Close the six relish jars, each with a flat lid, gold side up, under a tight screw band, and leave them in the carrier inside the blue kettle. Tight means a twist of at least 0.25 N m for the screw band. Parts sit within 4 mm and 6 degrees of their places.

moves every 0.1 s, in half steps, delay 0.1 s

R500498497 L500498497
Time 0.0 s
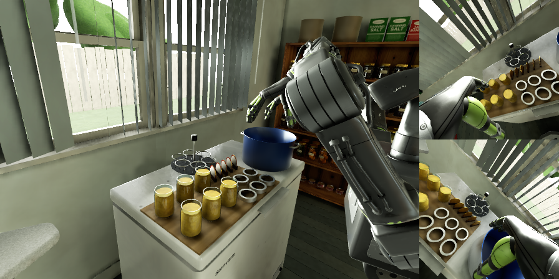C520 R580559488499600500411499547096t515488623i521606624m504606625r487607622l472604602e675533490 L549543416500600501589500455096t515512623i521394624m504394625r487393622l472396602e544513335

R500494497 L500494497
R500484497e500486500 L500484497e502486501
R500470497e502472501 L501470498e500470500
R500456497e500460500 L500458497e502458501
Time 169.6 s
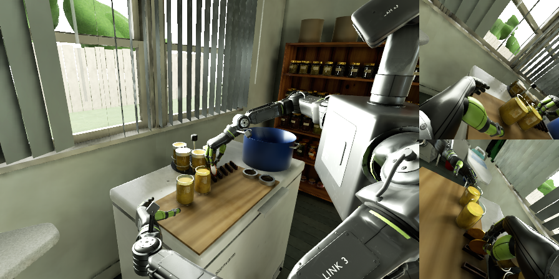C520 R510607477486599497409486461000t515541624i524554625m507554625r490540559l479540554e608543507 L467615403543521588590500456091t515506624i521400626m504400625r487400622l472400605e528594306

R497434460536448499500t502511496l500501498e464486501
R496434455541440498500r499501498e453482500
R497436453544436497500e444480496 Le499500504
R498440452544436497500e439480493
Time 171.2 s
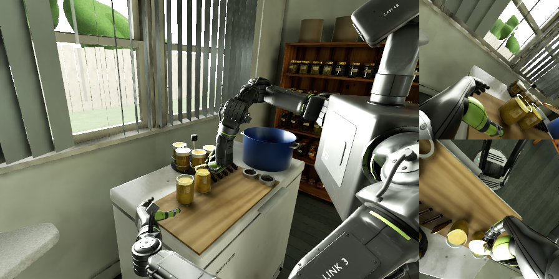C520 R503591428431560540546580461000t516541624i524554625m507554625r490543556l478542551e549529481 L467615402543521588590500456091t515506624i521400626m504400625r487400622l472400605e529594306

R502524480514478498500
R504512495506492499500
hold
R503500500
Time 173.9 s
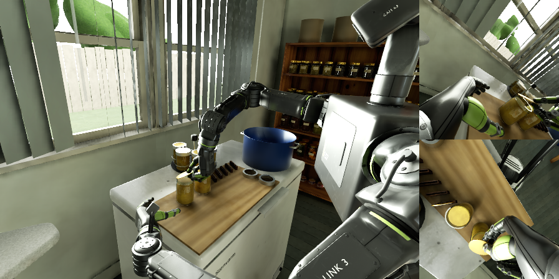C520 R487598431429563532555578470000t516540624i524555625m506554625r490543556l478542551e546533479 L467615402543521588590500456091t515506624i521400626m504400625r487400622l472400605e529594306

Rt500497500i501503500m500503500
Rt500495500i501505500m500505500
Rt500493500i500506500m500507500r500498504l500498504
Rt500495500m500504500r500499504l500499503
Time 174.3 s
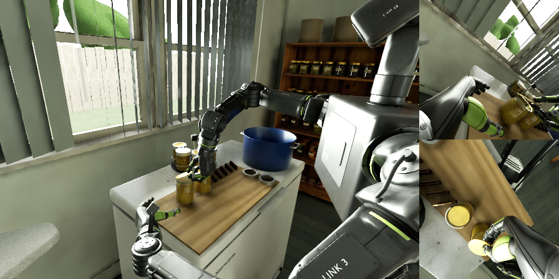C520 R487598431429563532555578470006t516537624i525558625m506558625r490543556l478542551e546533479 L467615402543521588590500456091t515506624i521400626m504400625r487400622l472400605e529594306

Rm500502501r500498507l501498506
Rr500500504
Rr500500504l500500503
Rt499499500r500500502l500500502
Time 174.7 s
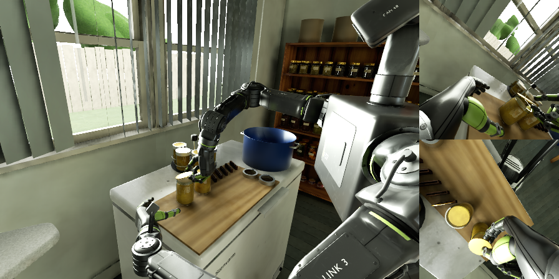C520 R487598431429563532555578470014t516533624i524562625m506561625r490541563l479539557e546533479 L467615402543521588590500456091t515506624i521400626m504400625r487400622l472400605e529594306

Rr500500502l500500502
hold
Rr500499501
R504498498r500499501
R508500496
R515500493r500500501
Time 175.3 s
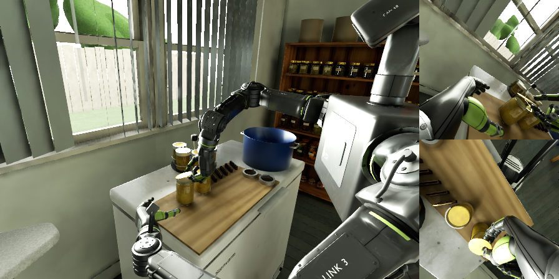C520 R487598431429563532555578470014t515532624i524562625m506561626r490541565l478539559e546533479 L467615402543521588590500456091t515506624i521400626m504400625r487400622l472400605e529594306

R520500492t500497501i500503500m500503500
R526500492
R532498493498502499500t500494500i500506500m500506500
R550500509492512494500t500487500i500512500m500513500
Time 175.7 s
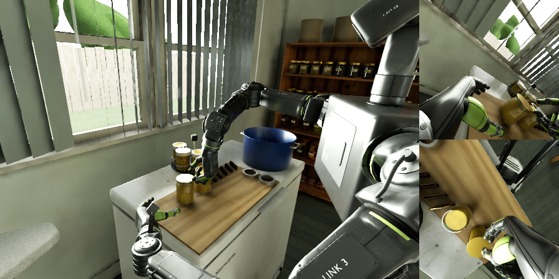C520 R492599429429563532555578470019t515530625i524564625m506564626r490540566l478539559e547533480 L467615402543521588590500456091t515506624i521400626m504400625r487400622l472400605e529594306

R570502526484522488500t500496500i500504500m500504500
R584508544477530484500t500487500i500512500m500513500
R593512555473534483500t500497500i500503500m500503500
R597516560471538482500t500485500i500515500m500515500
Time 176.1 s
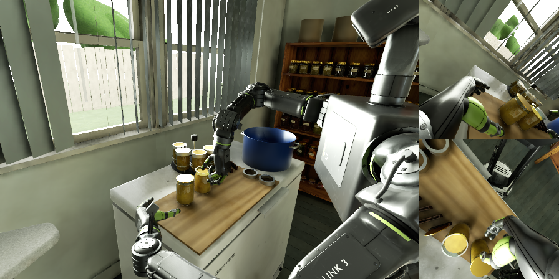C520 R505600435439571535555570454035t515522625i524572626m506572626r490540566l478539559e556535489 L467615402543521588590500456091t515506624i521400626m504400625r487400622l472400605e529594306

R597516560471538482500t500480500i500520500m500520500e613512562
R595516559471538479500 Le494494501
R595516559471538479500m500511499
R595518559472538480500
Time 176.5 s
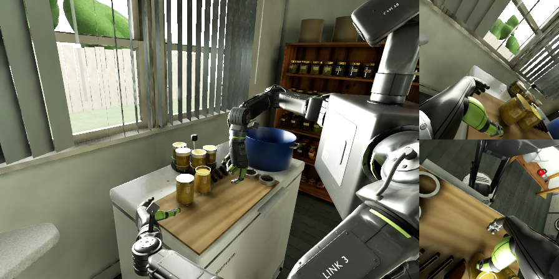C520 R530605450463588531545546423080t514500625i524595626m506595626r490540566l478539559e588539505 L467615403543521588590500456091t515506624i521400626m504400625r487400622l472400605e528594305

R594516561472538480500
R594516561471538482500
R596518562471538482500 L503498500
R594518561472536480500 L511498515
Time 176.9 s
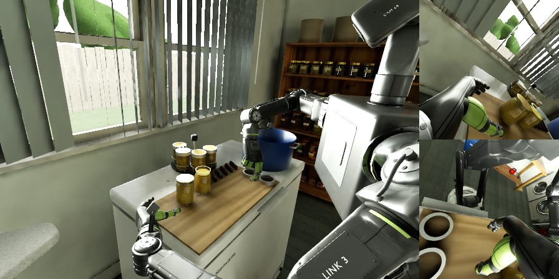C520 R551609463483597518524521405084t514497625i524596626m506597625r490540566l478539559e619541506 L467615403543521588590500456091t515506624i521400626m504400625r487400622l472400605e528594305

R591518559474534481500 L521498535502502501500
R572518547479528485500e571498477 L528498550
R551518532485520489500e542502486 L528498553
R524514515495510494500e516502495 L520498537
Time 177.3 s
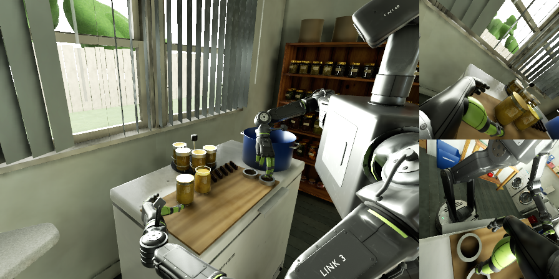C520 R569614475498600502503502400084t515497625i524596626m506597625r490540566l478539559e636540502 L472615411544521588589500455091t515506624i521400626m504400625r487400622l472400605e528596310

R508508503e499500502 L508496516
R501504496501500498500e495500504
Re499500502 L501498498
hold
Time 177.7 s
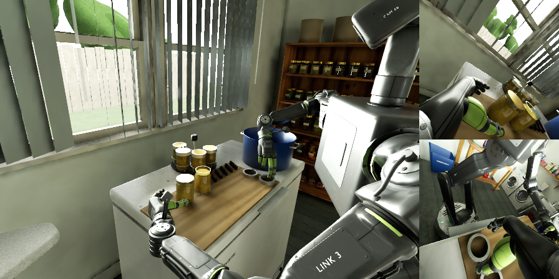C520 R571616476500600500500500400084t515497625i524596626m506597625r490540566l478539559e636540502 L473615415544520588590500455091t515506624i521400626m504400625r487400622l472400605e528596311

R503496500
hold
hold
hold
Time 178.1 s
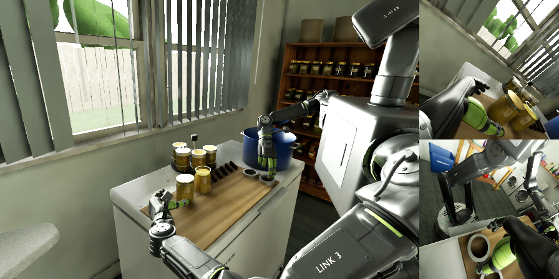C520 R571616476500600500500500400084t515497625i524596626m506597625r490540566l478539559e636540502 L473615415544521588590500455091t515506624i521400626m504400625r487400622l472400605e528596311

hold
hold
R501498496
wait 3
R502508497 L509498511t500499500i500501500m500501500l500501500
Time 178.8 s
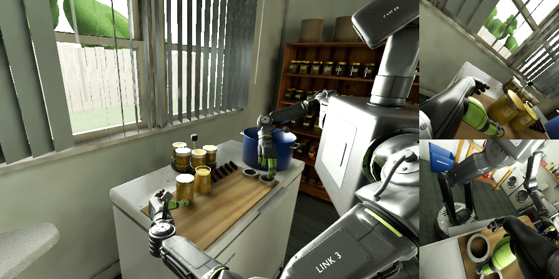C520 R571616476500600500500500400084t515497625i524596626m506597625r490540566l478539559e636540502 L473615415544521588590501455091t515506624i521400626m504400625r487400622l472400605e528596311

R502518497t500499500m500499500 L516498529r500502500l500502501
R502528497t501504500i499498500m500497500r500500499 L526498546t500494501i500502500m500502500
R504532498t500503500i500497500r500499500 L530498554t500496500i500503499m500504500r500504500l500499500
R504530498t501508501i499496500m500496500r500500499 L530502551498500499500i500503500l500502501
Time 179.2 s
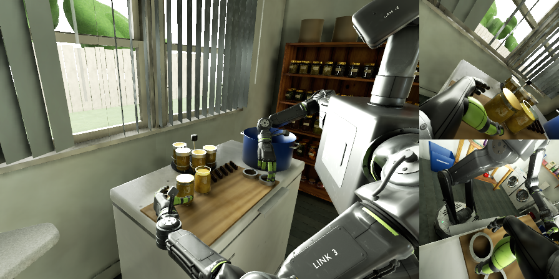C520 R572622475500600500500500400079t515500625i524594626m506594625r490540566l478539559e634540503 L478615425544521588589500455085t515502625i521403626m504402625r487403622l472402605e529597316

R502524497t500501500i500498500m500498501r500500501 L524504542t500494501i500503501r500504500l500503502
R501518496t500504500i500498500m500497500r500500499 L516502529t500499500i500502500m500503500
R501510496t500500499i500496500m500495500r500500501 L513502519t500493500i500505500r500505500l500505502
R501504498t500508500i500490500m500490500 L507502507t499500499i500501499m500505500l500501501
